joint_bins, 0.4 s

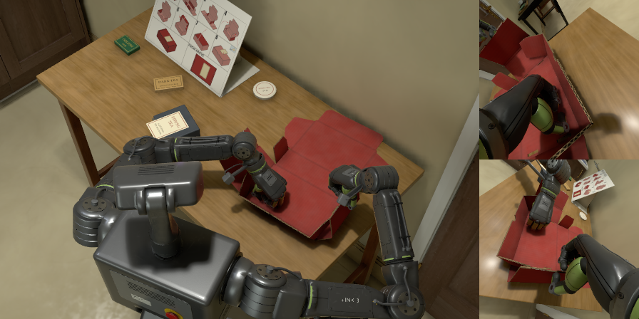R joints 56 66 -39 106 98 -78 -24, 445 -273 129, 0 1 -100, 52 85 1, 6, tips 16 17 107, 19 31 83, 6 43 74, -10 40 66, -22 39 60. L joints 67 14 -74 86 86 -69 -37, 422 -78 -3, 2 4 -100, 21 98 4, 4, tips 16 -19 106, 19 -31 83, 6 -44 74, -10 -40 66, -21 -39 60. Torso joints 324. Base. Camera -481 -414 1497, 54 26 -80, 41 -91 -1

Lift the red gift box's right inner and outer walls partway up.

131 102 119 140 107 149 157 14 128 128 128 128 128 128 128 128 128 128 128 128 128 128 128 128 128 128 128 128 128 128 13 128 128 128 128 128 128 128 128 128 128 128 128 128 128 128 129 128 128 128
